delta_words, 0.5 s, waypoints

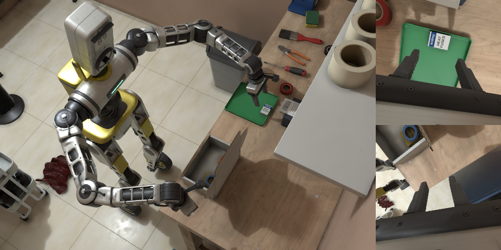R -111 1340 461, 20 97 16, 62 0 -78, 40. L 201 1466 986, 22 97 -13, -52 0 -85, 70. Base. Camera 1560, -7 86 50, 100 9 0

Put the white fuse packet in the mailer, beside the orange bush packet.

R right 0 L right 25 down 60 near 15 B500500500
